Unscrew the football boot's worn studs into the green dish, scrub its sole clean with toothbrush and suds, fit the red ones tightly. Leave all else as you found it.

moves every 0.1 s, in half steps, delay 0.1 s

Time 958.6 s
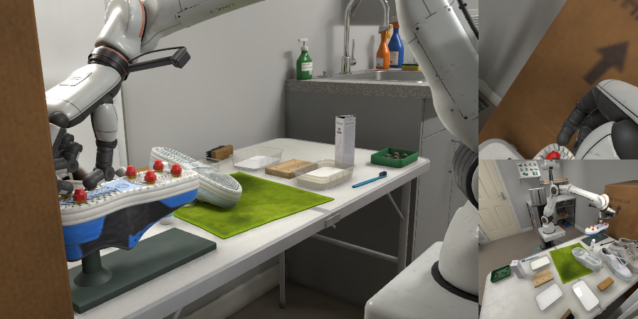C514 R441550412493599491455488412008t525545654i525589657m509561605r486557593l470556584e558471428

R501508498499426497500
R503508499499434494500
R503508499499442494500
R503504499500464496500
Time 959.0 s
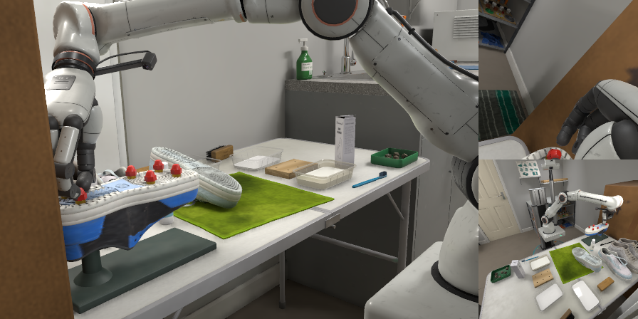C514 R441551411499599488511488401008t525545654i525589657m509561605r486557593l470555584e534490432

hold
hold
hold
Rt500501501i500498500
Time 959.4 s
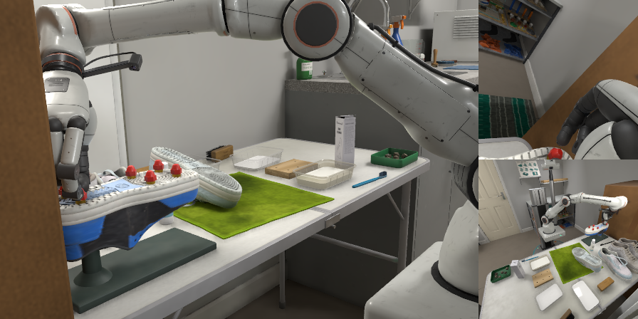C514 R441552411501599489516489402008t525545654i525589657m509561605r486557593l470555584e531493432

R503498499t500504500i501495500
Rt500504500i501495500
Rt500499500i501494500
Ri500495500
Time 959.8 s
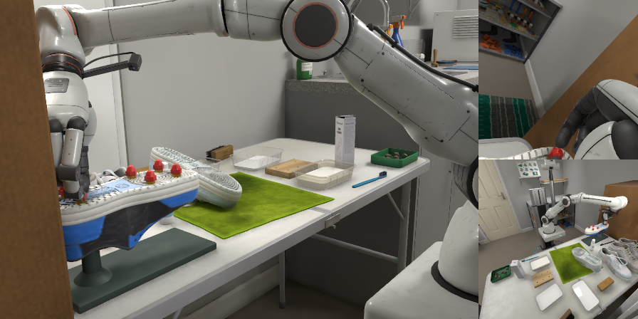C514 R441552411502599489516489402004t525547655i526583657m509561605r486557593l470555584e531493432

Ri500494500
Rt500501500i500498499
Rt500505498i501497497m500501498r500500498l500501498
Rm500500496r500500496l500501497
R503498502500516500500t500505498i500496498m500500495r500500496l500500496
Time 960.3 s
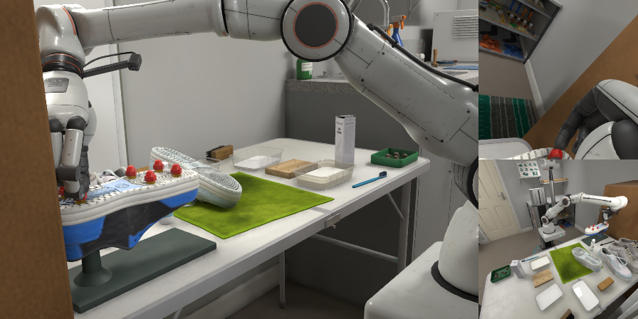C514 R441552411502599489516489402003t524547654i526581657m509562604r486557592l470556583e531493432

R502498504500538500500m500500495r500500496l501501496
R502498504500556500500i501494498m500500496r500500496l501501497
R504498505501566503500t501505499m500500496r500501496l501501497
R504498505501574503500t501506498i501493497m500500496r500501496l500501497
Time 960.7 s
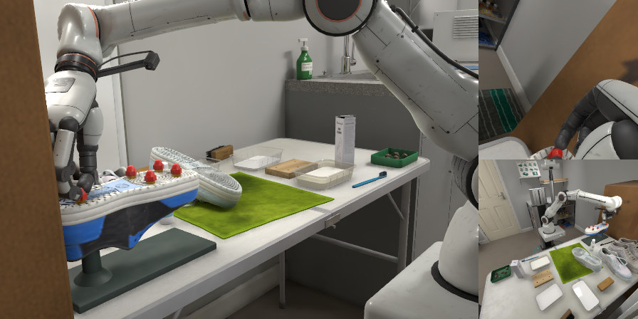C514 R441552411499599489479489403002t524548654i526581657m509562597r486557586l470557578e544480431

R504498505501578503500m500500496r499501496l500501497
R507500504501578503500t501507497i502492496m500501496r499501497l500501497
R508500502502576504500r499502498
R508500502502570504500t501508497i502491496m500501498r500502498
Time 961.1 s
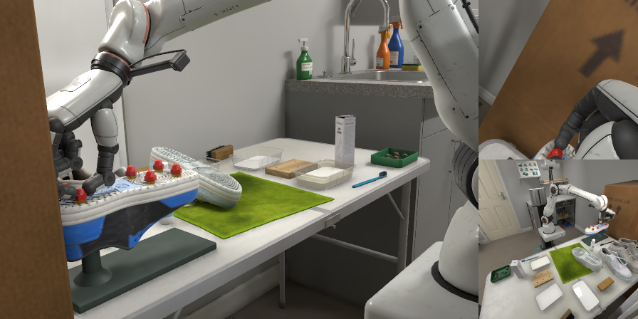C514 R441552412493599491434489426002t525548654i526581657m509563592r486558582l469558574e559470427

R508500502502564504500i501490495r500502498
R506500501501556503500
R506500501502548501500t500508496m500501498l500501499
R506500501503540502500
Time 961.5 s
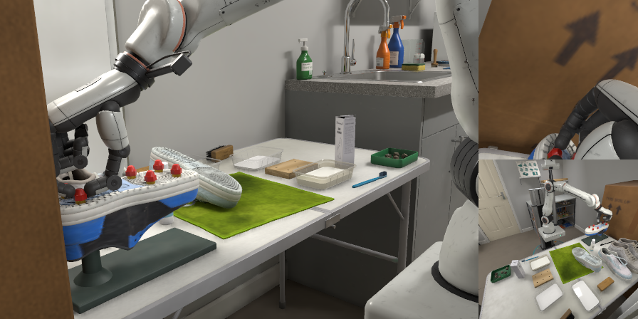C514 R441552413489599495408488463002t525549654i526581657m509563591r486560581l469559574e574464422

R506500501503536502500
R507500500502532501500
R504500500502530501500
R504500500502528501500t500507497r499501499l500500499
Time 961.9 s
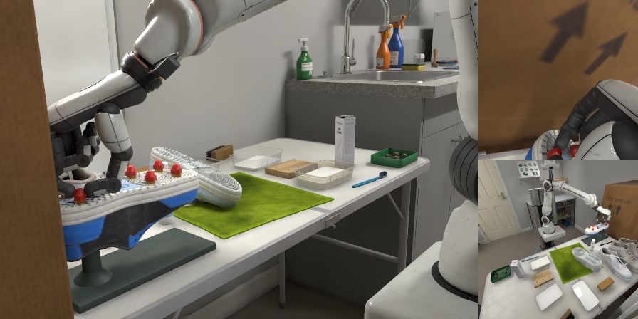C514 R441552413488599499401488489002t525550654i526582657m509564589r486560580l469560573e580462420

R504500500500526500500
R504500500501526498500
R504500500503526499500
R504500500502518501500
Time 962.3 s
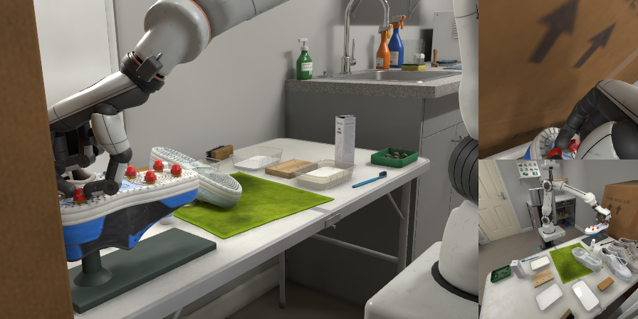C514 R441551413488599501401488509002t525549654i526581657m509564589r485561580l468560572e581462419

hold
hold
Rt500506498i502491496
R504498500500498500500t500503499i501496498
R504496500500488500500t500499500i500501500
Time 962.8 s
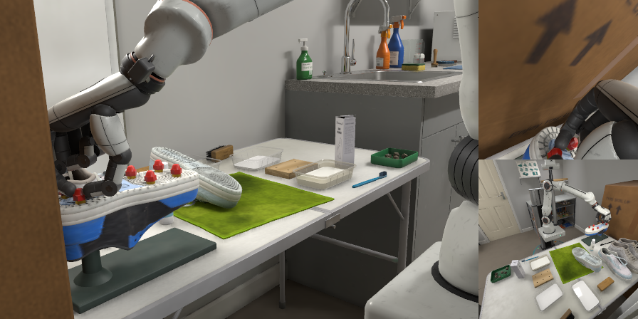C514 R441551413488599502402487514002t525549654i526582657m509564589r485561580l468560572e582462418

R503496499500476500500t500498500
R502494501500472500500t500497500i500502500
R501492503500470500500t500497500i500502500
R501492503498468499500t500496500i499504500
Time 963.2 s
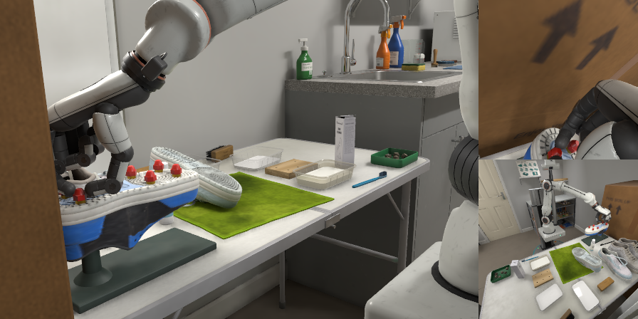C514 R442551413488599501401488500004t525548654i525583658m509564589r485561580l468560572e582462419

R500494500498466499500t500498500i499505499m500498507r501497504l501498505
R500496500497462501500i500503499m500497510r501496506l501498504
R500498500497460501500m500498511r500500507l501497508
R499498502497454501500m500500508r500499505l500499505
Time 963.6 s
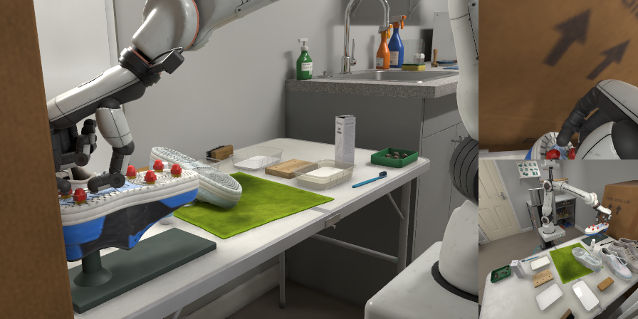C514 R441550413489599498404489475009t525545654i525588657m509562596r486558583l469558576e579463421

R499498502497448501500m500501506l500500504
R499498502497438501500r500500503l501500502
R500498500498432499500r500500503l501500502
R500498500498426499500r500500503l501500502
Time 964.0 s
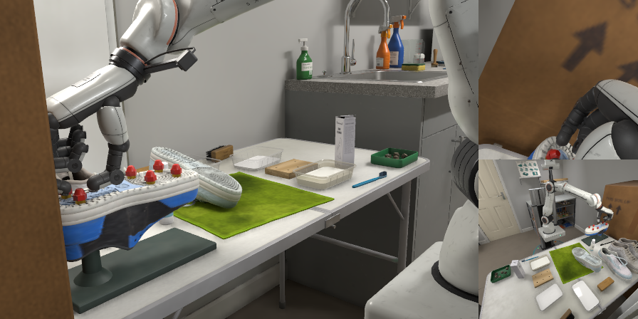C514 R441550412490599494421488440009t525545654i525588657m509562605r486558589l469556581e570465424

R500500500497422498500r500500503l500500502
R500502500498422496500r500500503l500499502
R500506500498424496500l501499501
R501508498498428496500
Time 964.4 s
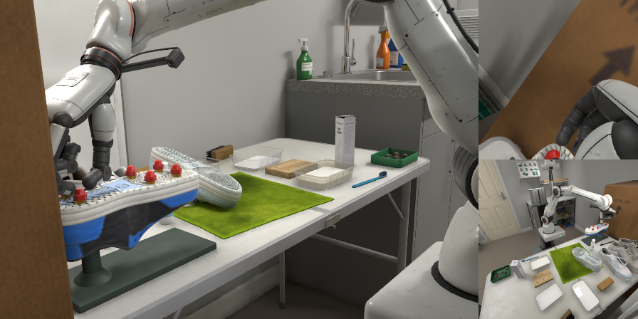C514 R441550412495599490474489404009t525545654i525588657m509562605r486558594l469556584e545479431

R502508497500436496500
R502506497500452496500
R503502499500476496500
hold
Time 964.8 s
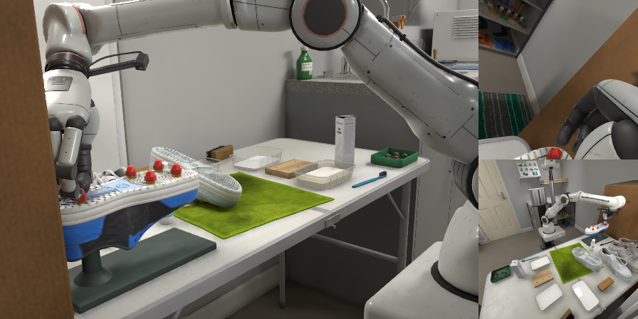C514 R441552411500599489514489402009t525545654i525588657m509562605r486557594l470555585e532492432

R503498499499500497500
R503500499
hold
Rt499505501i500495500
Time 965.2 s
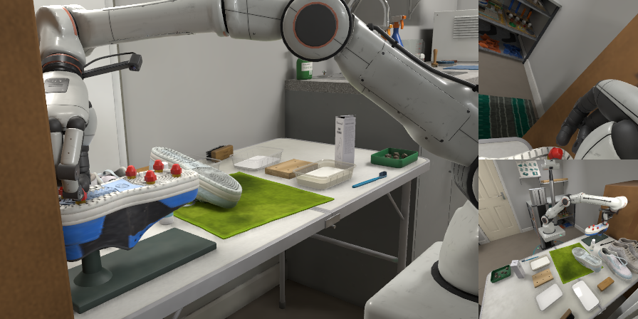C514 R441552411502599489515488402009t525545654i525588657m509562605r486557594l470555585e531493432

hold
Ri501495500
R503498499t500498500i500495500
Ri500498500
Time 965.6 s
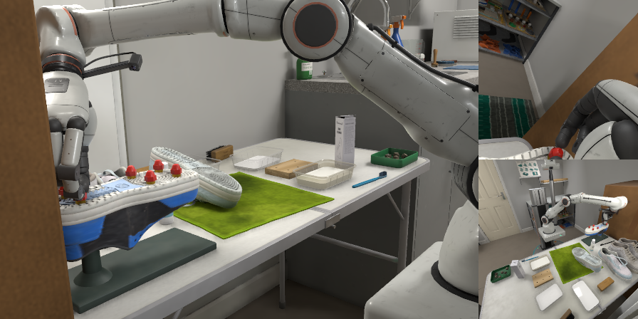C514 R441552412502599489515488402003t524549655i526583657m509562605r486557594l470555585e531493432

Rt500502498i500497498r500500499l500500499
R502500501500510500500t501504498m500500497r500500496l500501497
R503498502500534500500t501505498i501496498m500499495l500500496
R503498502502554501500r500500496l501501496
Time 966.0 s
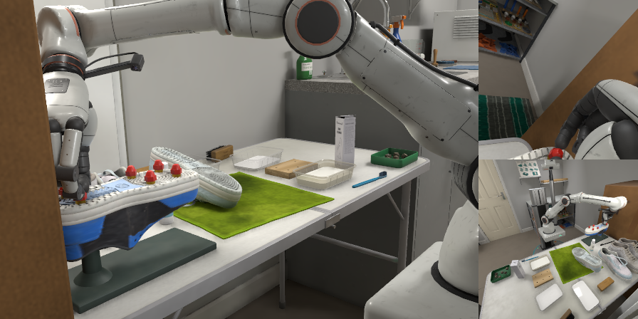C514 R441552411501599488504488401003t524548654i526582656m509562602r486557591l470556582e535489432

R505498503501566503500t500504499m500500495r500500496l501501497
R505498503501574503500r500501496l500501497
R505498503501576503500m500501497
R505498503501576503500r499501499
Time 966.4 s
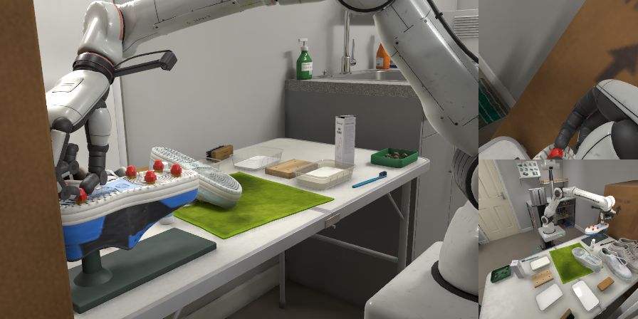C514 R441552412497599490460489409003t524548654i526582656m509562597r486558586l470557578e549477430

R505498503502578504500m499500500
R505500503502576504500l501500501
R506500501502566504500m500500501
R506500501502556504500
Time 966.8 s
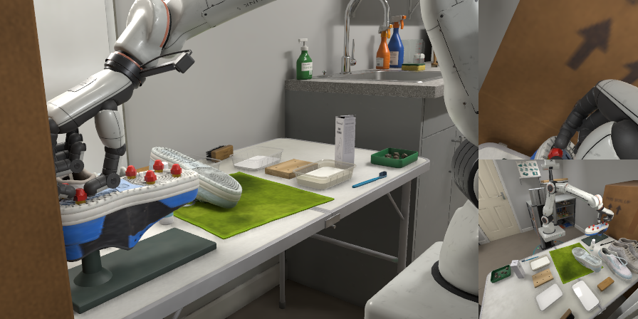C514 R441552412491599494414489450002t524549654i526582657m509562597r486558586l470557578e571465423

R506500501503548502500
R506500501503546502500
R504500500502540501500
R504500500502534501500
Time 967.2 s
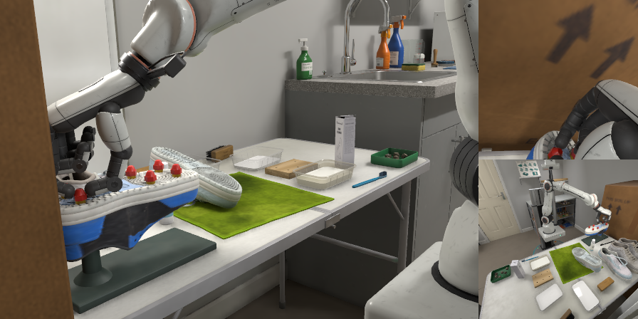C514 R441552413489599498402488481002t524549654i526583657m509562597r486558586l470557578e579463420

R504500500502532501500
R504500500502530501500
R504500500502530501500
R504500500502528501500
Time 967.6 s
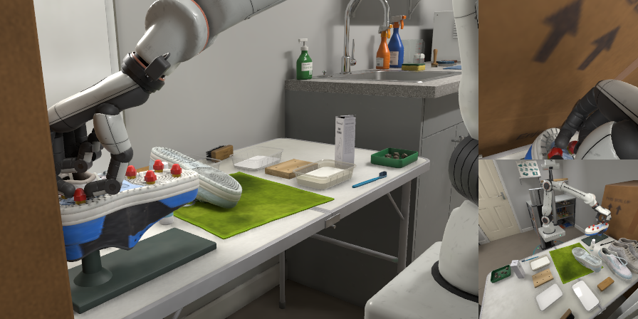C514 R441552413488599500401488502002t524549654i526583657m509562597r486558586l470557578e581462419

R503500502503518499500
R502500501503508499500
hold
hold
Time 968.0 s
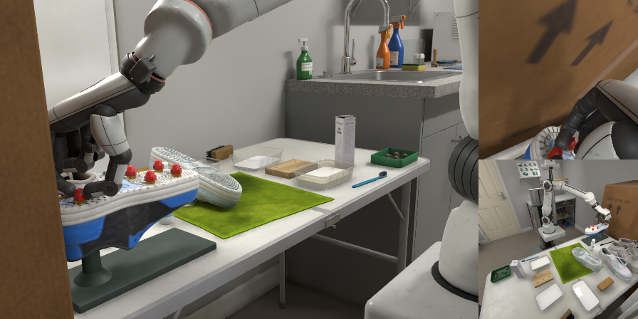C514 R441552413488599502402488513002t524549654i526583657m509562597r486558586l470557578e581462418

R503498502
R503498502500498500500t500501500i500498499
R503496502500488500500t500499500i500501500l500500501
R502496501500478500500l500500501
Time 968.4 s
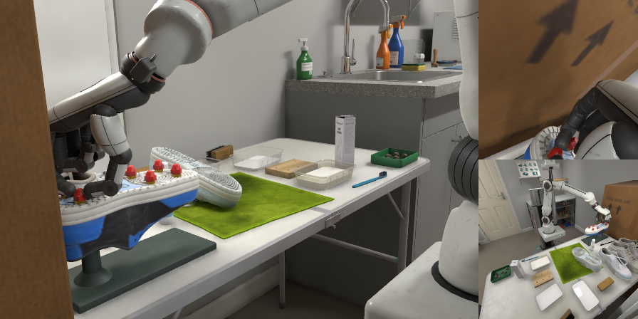C514 R442551413488599502401488509002t524550654i526583657m509562597r486558586l470557579e582462418

R502494501500474500500t500497500i500502500l501500500
R502492501499472502500t500497500i500503500l501500499
R501490503497470501500t500497500i499504500m500500502r500500502l500499501
R499492502498470499500m500500505r500500503l500500502
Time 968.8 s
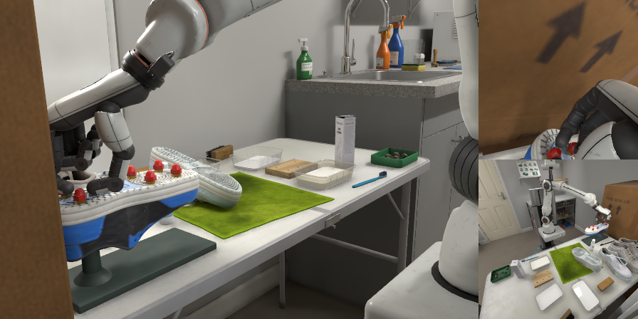C514 R442551413488599500401488491006t524547654i526586657m509562597r486558586l470557578e581462419

R500496500498466499500m500500506r500498504l500500502
R500498500497464501500m500500503r500498504l501500502
R499498502497458501500m500500503r500500503l500500502
R499496502497452501500r500500503l500500502
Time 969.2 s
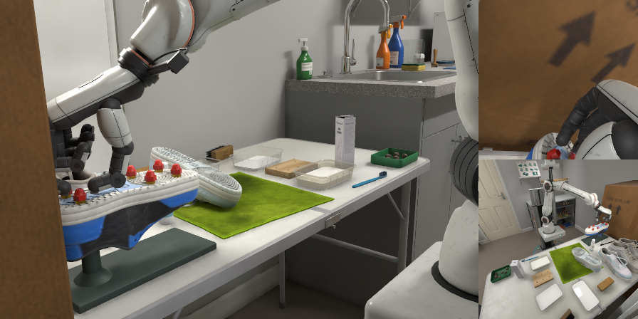C514 R441550413489599497407488466009t524545654i525588657m509562603r486556591l469557581e578463421

R500498500497444501500l500499502
R500500500498436499500r500500501l501499501
R500504500498428499500l501499501
R500506500497424498500
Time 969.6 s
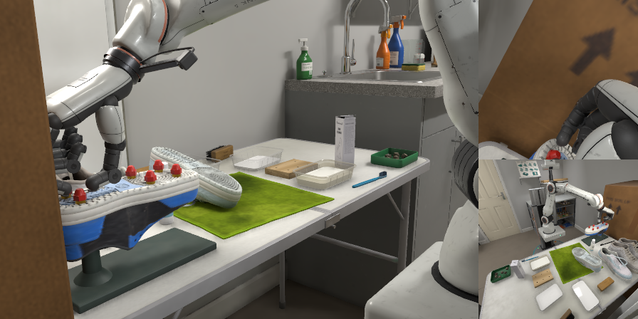C514 R441551412491599493436489424009t524545654i525588657m509562605r486557594l469556584e563468426

R500506500498428496500l501500501
R500508500498438496500
R502504501499462497500
R503502502499486497500
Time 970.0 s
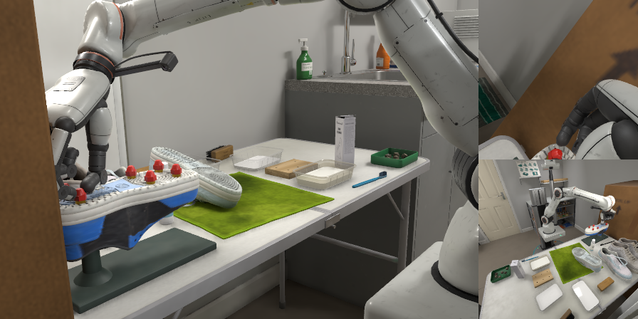C514 R441552412495599489473489404009t524545654i525588657m509562605r486557594l470556584e549477430

hold
hold
Rt500502501i500496500
Rt500505501i501494500
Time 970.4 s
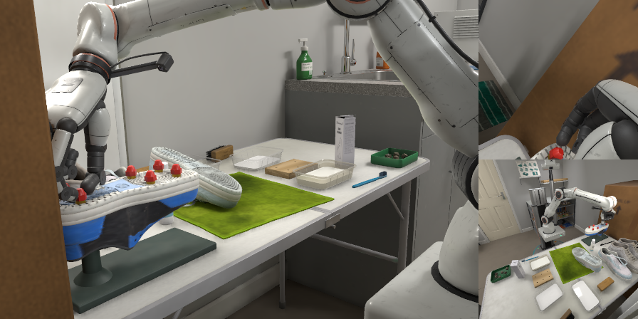C514 R441552412497599489476489404009t524545654i525588657m509562605r486557594l470556584e546479431

Ri501494499
Rt500504500i501494500
Rt500498499i500499499
Rt501502498i501496498m500500499r500500499l500500499
Rt501504498i501495497m500500498r500501498l500500498
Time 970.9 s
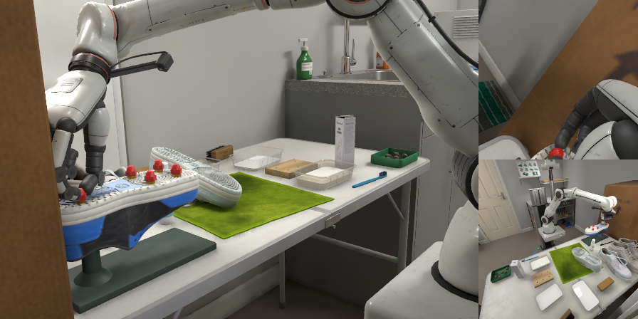C514 R441552412497599489475489404003t524548655i526583657m509562605r486557594l470556584e546479431

Rm500500497r500501497l500500498
hold
Rr500500498l501500499
R503498499
hold
R503498499500504500500
